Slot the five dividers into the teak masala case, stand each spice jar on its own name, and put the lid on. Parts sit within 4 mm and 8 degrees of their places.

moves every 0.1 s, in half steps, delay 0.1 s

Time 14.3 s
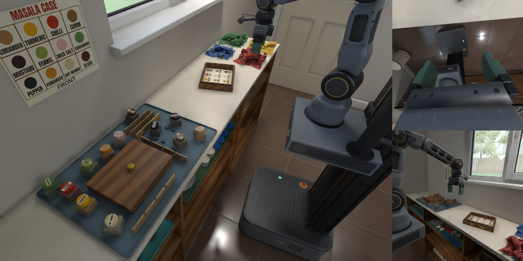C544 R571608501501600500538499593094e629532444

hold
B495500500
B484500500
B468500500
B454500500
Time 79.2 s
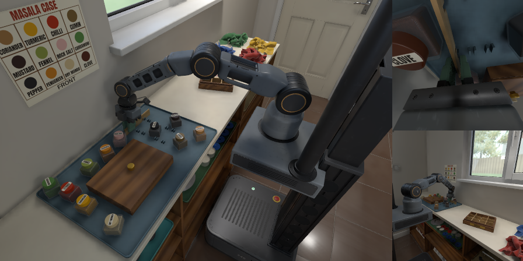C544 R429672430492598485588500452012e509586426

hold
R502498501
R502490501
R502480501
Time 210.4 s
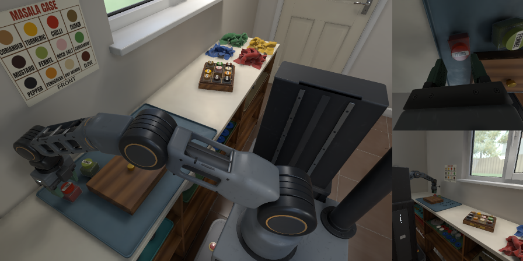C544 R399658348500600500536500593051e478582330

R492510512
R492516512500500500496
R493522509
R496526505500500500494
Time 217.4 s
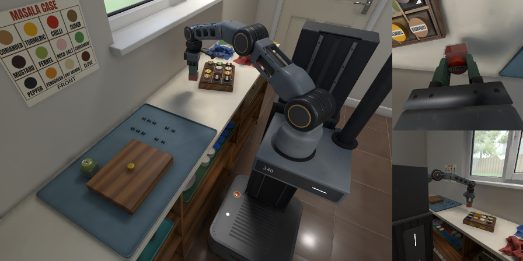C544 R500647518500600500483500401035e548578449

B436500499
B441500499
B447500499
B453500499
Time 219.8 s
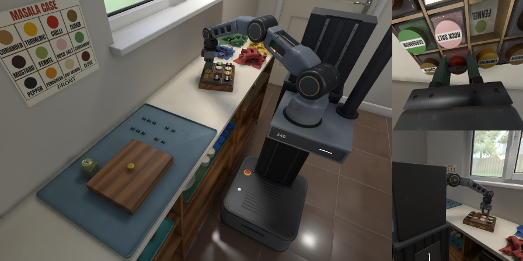C544 R521664557501600500483500401035e570584494

R500504500500500500510
R500500500500500500508
hold
hold
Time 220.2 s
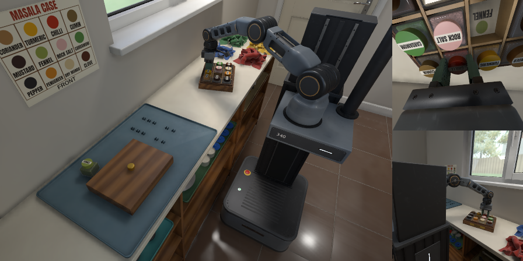C544 R521664557501600500483500401036e569584494

hold
R500500500
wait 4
R502500501
hold
hold
hold
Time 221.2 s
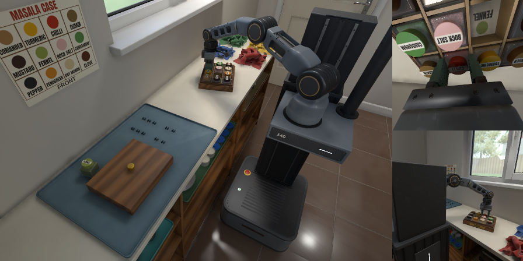C544 R522664557501600500483500401043e570584494

R500494500
R500486500
R500474500500498500500
R495464495500496500500
R485460479500488500500
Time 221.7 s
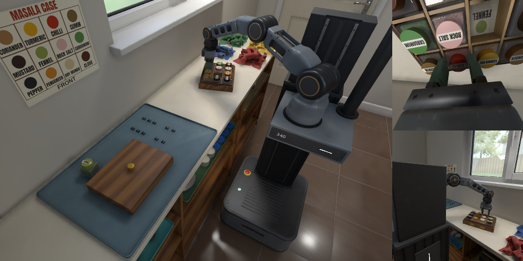C544 R522662557501600500483500401043e570583494

R472462459500476500503
R455470436500460500500
R440478417500448500504
R430488402500440500500
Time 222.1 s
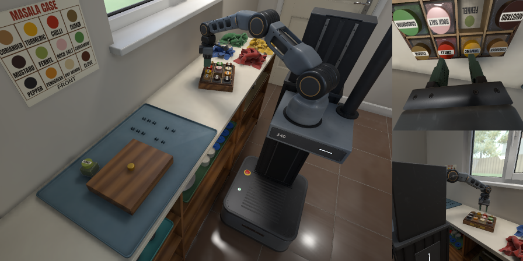C544 R514653547501600500505500400043e567574486

R425494394500436500506
R424498392500434500500
R423502394499434502500
R423504394498434501500
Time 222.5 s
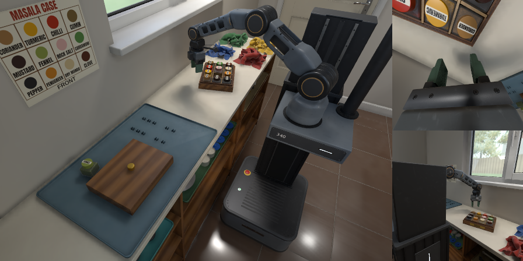C544 R501652528501600501544501410049e562571478

R424508392498434499500
R423512394500436500500
R427516397500438500503
R437516412499446502500
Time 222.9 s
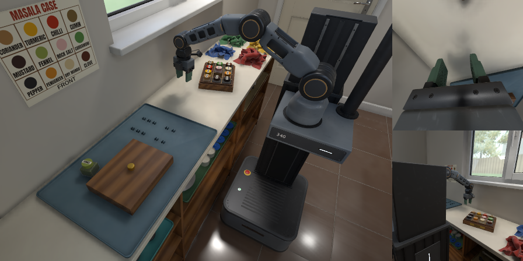C544 R485654506501600501581500441049e554572468

R451516428498456501500
R467514454498472499500
R480512474500484500500
R491506489
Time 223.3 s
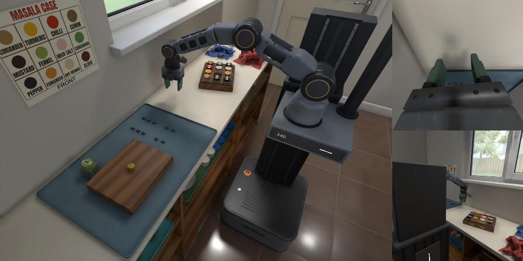C544 R474657490501600500595500470052e548578461

R499502496499498502500
hold
hold
hold
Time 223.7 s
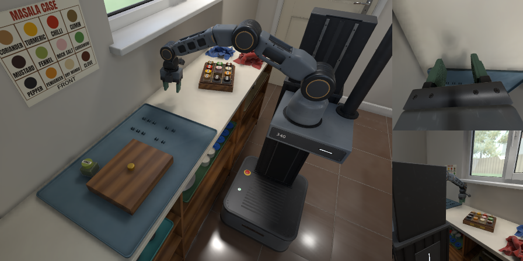C544 R473658489500600501596500473052e547578461

hold
B502500500
B507500500
B515500500
B524500500
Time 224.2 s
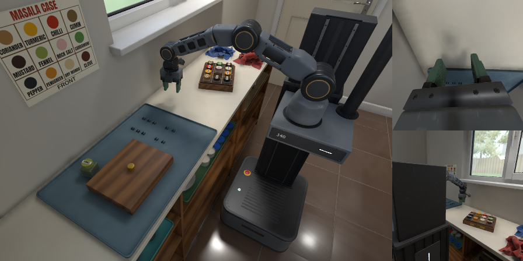C544 R472658487500600500596500473052e546578458

B533500501
B540500501
B547500501
B554500501
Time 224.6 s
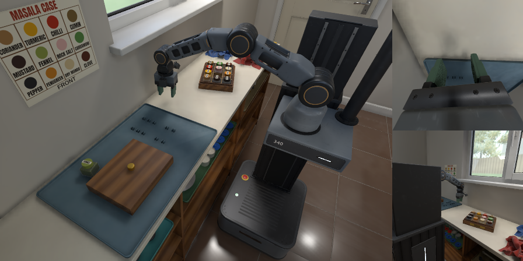C544 R465658474500600500596500473052e538578444

B560500501
B564500502
B567500502
B571500502
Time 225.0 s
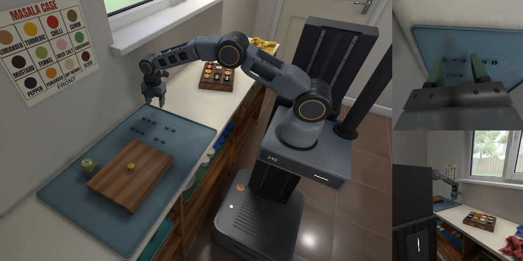C544 R454658455500600500596500474052e529578427

B573500501
B574500501
B574500502
B572500502
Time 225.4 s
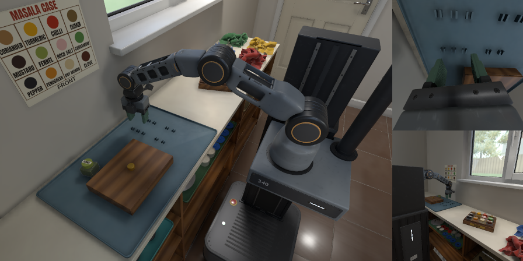C544 R438658424500600500597500474052e511578393

B570500502
B567500501
B563500501
B558500501
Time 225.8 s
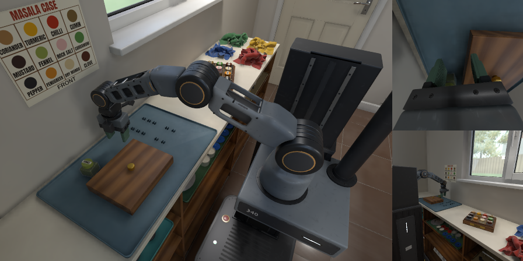C544 R426658401500600500597500474052e500578374

B552500501
B545500501
B538500501
B530500501
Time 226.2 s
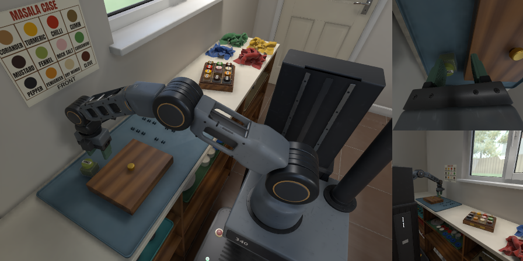C544 R415658381500600501597500475052e490578354

B522500500
B514500500
hold
hold
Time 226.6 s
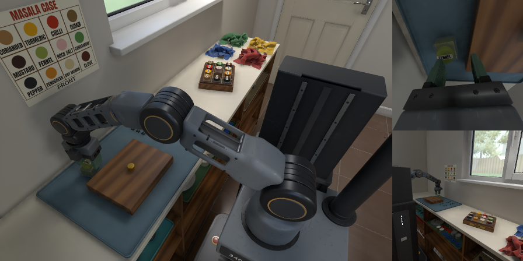C544 R410658372500600501597500475052e485578345

hold
hold
hold
hold
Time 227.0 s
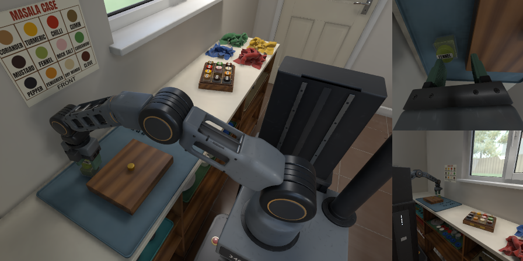C544 R410658372500600500597500475052e485578345

R494502507
R487504511
R479506517
R476510520500500500496
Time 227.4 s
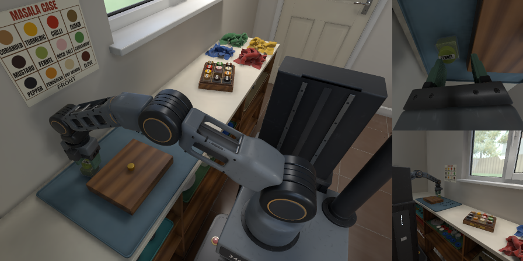C544 R409659373500600500597500475052e484581346

R481520516
R490528508500500500493
R495526503
R499520502
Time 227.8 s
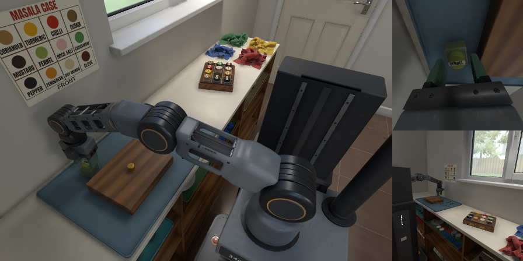C544 R405662376500600500597500475048e482590347

R500512500
R501506498500500500481
hold
R500500500
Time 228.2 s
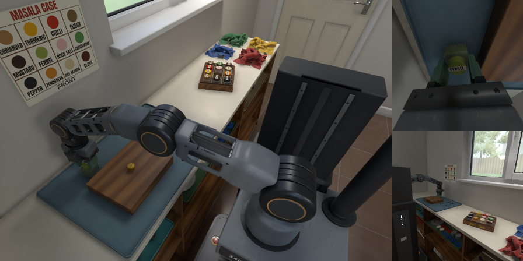C544 R405665376500600500597500475037e481592348

hold
R500498500
R500492500
R500480500
R500462500
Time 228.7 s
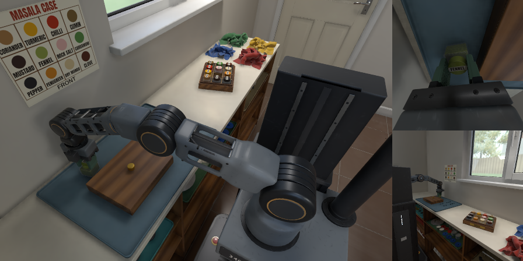C544 R405664376500600500597500475035e481592348

R502446501
R510436509500494500500
R521434520500486500500
R539444538500474500500
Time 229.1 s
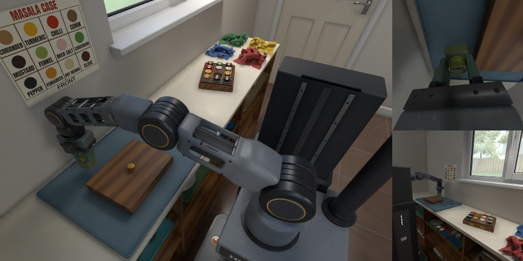C544 R406653377500600501597500478035e483586347

R558458553500464500500
R576472571501452498500
R589480583501444498500
R594486588500438500500
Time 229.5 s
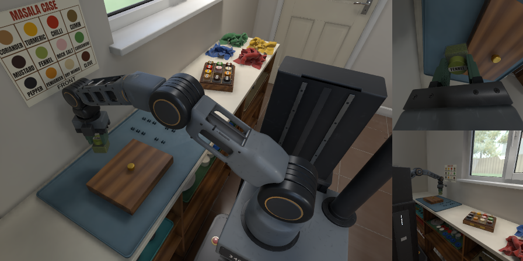C544 R419645390500600501600500507035e491573351

R596490589500438500500
R596494589501438498500
R594496588501438498500
R594496588500438500500
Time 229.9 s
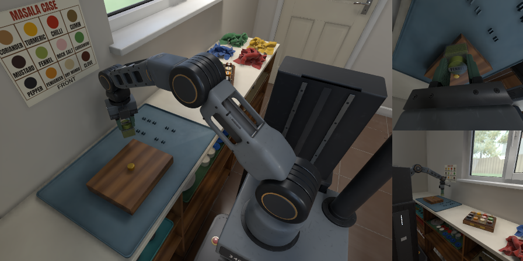C544 R439643408500600500587500549035e501564359

R596498589500438500500
R596502589502438501500
R594504588502438499500
R593508586501440498500
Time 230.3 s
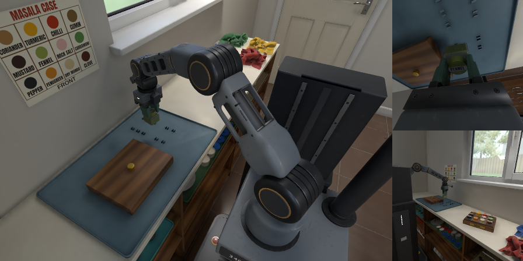C544 R459643426500600500557500582035e511562366

R589510583501444498500
R576512571500454500500
R561512556500464500500
R539510538502478501500
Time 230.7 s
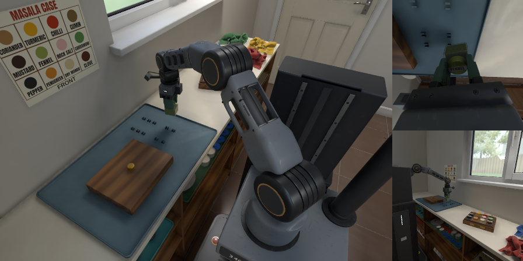C544 R477646442500600499523501597035e518565375

R523508521502490501500
R510504509
hold
hold
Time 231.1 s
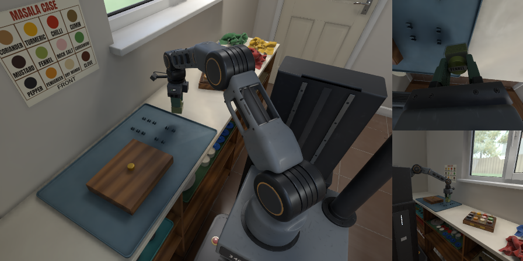C544 R481647447500600500516500599035e521567378

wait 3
R497498497
hold
hold
R500500500
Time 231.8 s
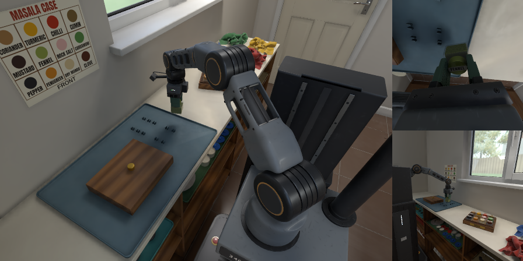C544 R481647446500600500516500599035e521567378

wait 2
B495500500
B487500500
B477500500
B467500499
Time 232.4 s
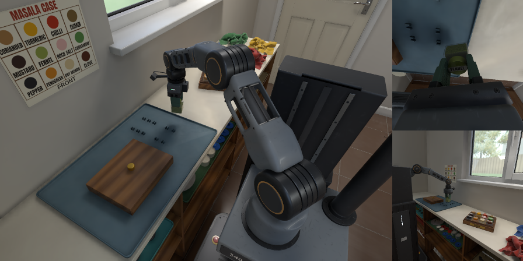C544 R482647448500600500516499599035e522567380

B458500499
B450500499
B443500499
B437500498
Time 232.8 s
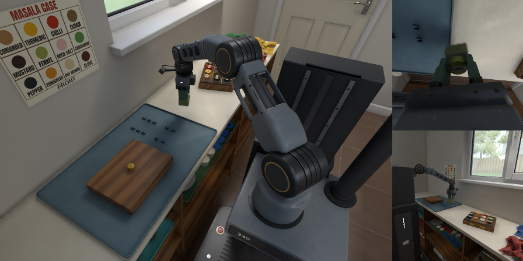C544 R490647463500600500516500599035e529567394

B433500498
B430500498
B429500498
B428500498
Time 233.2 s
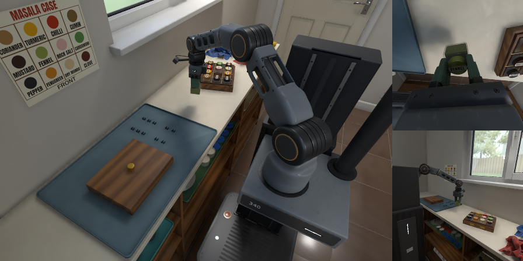C544 R503647488500600500517500599035e542567419

B429500499
B432500499
B437500499
B442500499
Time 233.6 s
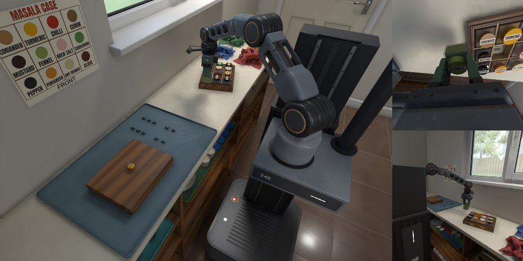C544 R518647514500600500517500599035e557567445

B448500499
B456500499
B465500499
B475500499
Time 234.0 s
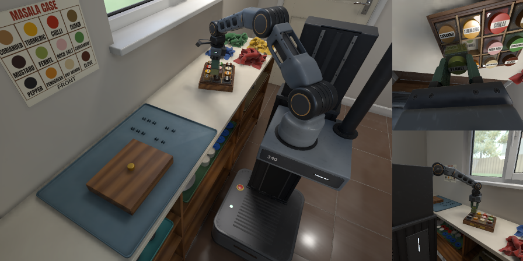C544 R529647534500600500517500598035e567567464

B484500500
hold
hold
hold
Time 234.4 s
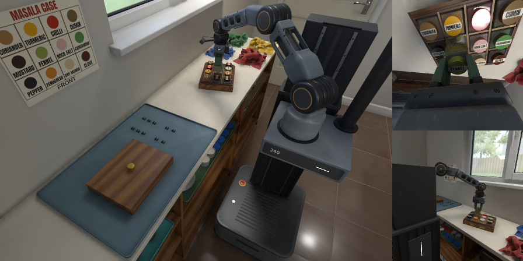C544 R532647541500600500518500598035e571567471

hold
hold
hold
R502506501
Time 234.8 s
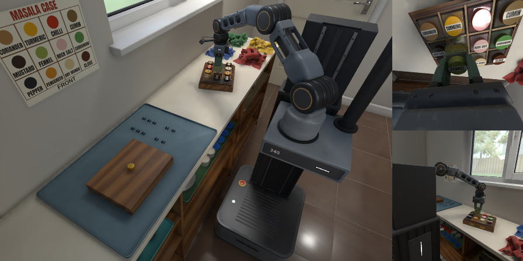C544 R532647540500600500517500598035e571567471

R503516503
R505528504
R503536503
R502542501
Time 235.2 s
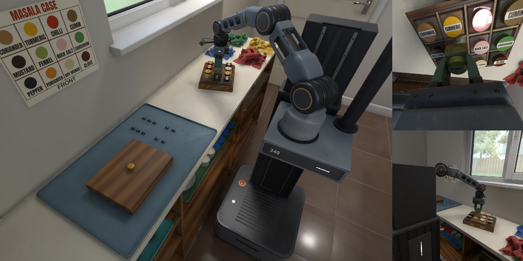C544 R533650541500600500517500598035e571568472

R500540500
R500542500
R500540500
R500532500
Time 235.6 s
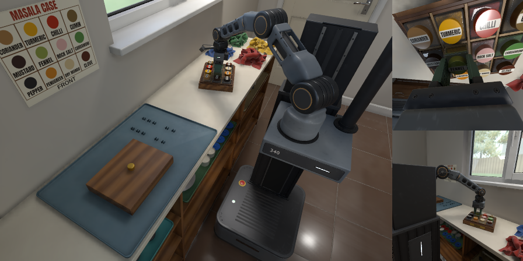C544 R533660541500600500517500598035e569573474

R500520500
R500510500
R500506500500500500510
R500502500500500500508
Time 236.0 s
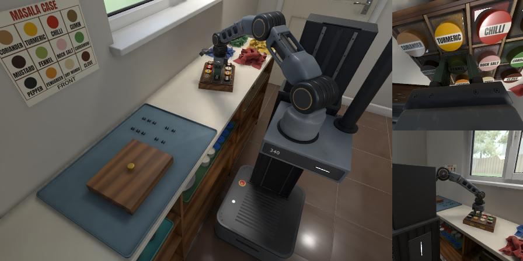C544 R533664541500600500517500598035e569574475

hold
hold
hold
hold
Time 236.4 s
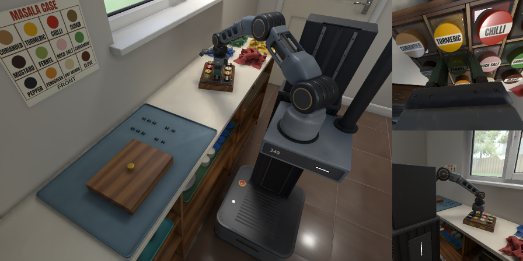C544 R533664541500600500517500598044e569575475

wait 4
R502500501
hold
R502498501
hold
hold
R500494500
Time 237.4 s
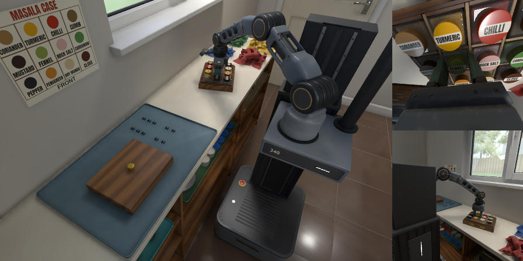C544 R533664541500600500517500598043e569574475

R500486500
R499472498
R496464491
R486460469501502502500
